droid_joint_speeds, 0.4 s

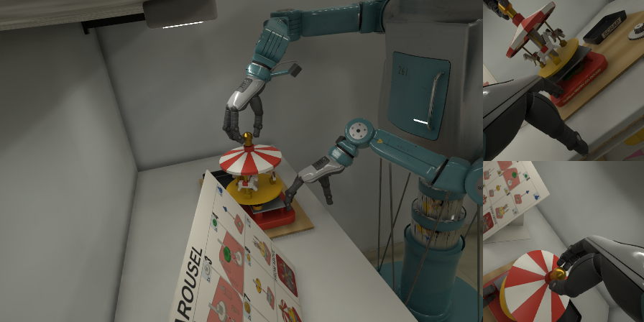R joints 97 21 -94 91 60 -66 61, 563 -29 1041, -1 0 -100, 96 29 -1, 31, tips 16 24 125, 24 69 125, 6 70 125. L joints 16 7 -50 107 -23 -79 51, 430 23 837, 15 0 -99, -99 0 -15, 96, tips 15 12 123, 23 -106 124, 7 -106 125. Torso joints 347. Base. Camera 700 712 1338, -14 -89 -44, -97 21 -13

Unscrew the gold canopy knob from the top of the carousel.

[-0.03, -0.68, 0.03, -0.63, -0.08, -1.27, 1.75, 0.67, 0.000, 0.000, 0.000, 0.000, 0.000, 0.000, 0.000, 0.000, 0.000, 0.00, 0.00, 0.00, 0.00, 0.00, 0.00, 0.00, 0.00, 0.000, 0.000, 0.000, 0.000, 0.000, 0.000, 0.000, 0.000, 0.000, 0.000, 0.000, 0.000, 0.000]
